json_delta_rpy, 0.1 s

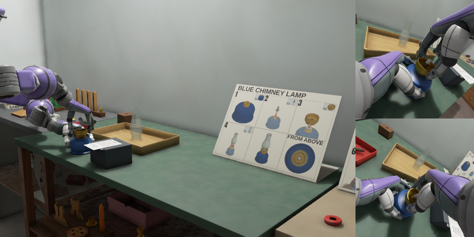R 548 -103 86, 0 0 -100, 96 28 0, 47, tips 15 14 125, 24 76 126, 7 77 125, -10 41 66. L 543 -97 32, 28 -79 -54, -94 -34 0, 79, tips 15 -2 125, 23 -96 126, 6 -96 125, -10 -43 56. Base. Camera 484 -1656 482, 28 93 -22, 96 -29 0

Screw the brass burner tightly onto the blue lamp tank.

{"right": {"rotation": {"roll": -0.2, "pitch": -0.1, "yaw": -11.4}, "grip": 0.31, "thumb": {"thumb_x": 0.7, "thumb_y": 7.4, "thumb_z": -3.1}, "index": {"index_x": 0.0, "index_y": -4.6, "index_z": -1.0}, "middle": {"middle_x": -1.0, "middle_y": -4.3, "middle_z": -1.1}}, "left": {"grip": 0.67}}
